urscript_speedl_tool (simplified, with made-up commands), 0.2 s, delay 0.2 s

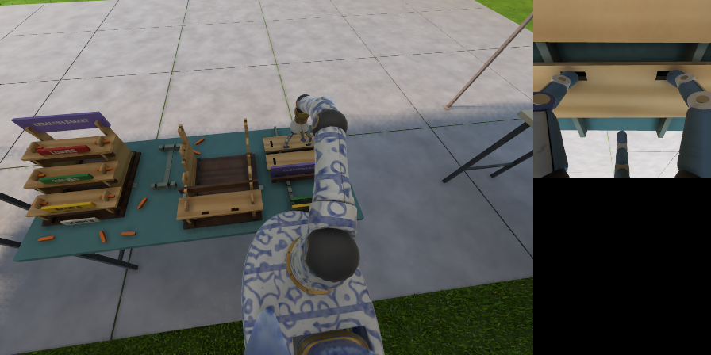R 155 799 745, -1 99 12, -92 -6 38, 131, tips 0 -73 147, 64 36 146, -63 36 147. Base. Head -7 60. Camera 844, 0 85 53, 100 1 0

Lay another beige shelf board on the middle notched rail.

speedl(in_tool([-0.001, 0.002, 0.000, 0.00, 0.00, 0.00]), a=5)
rq_move(22)
set_thumb([0.000, 0.000, 0.000])
set_index([-0.006, 0.002, -0.002])
set_middle([0.000, 0.000, 0.000])
set_base([0.000, 0.000, 0.00])
set_head([0.00, 0.00])
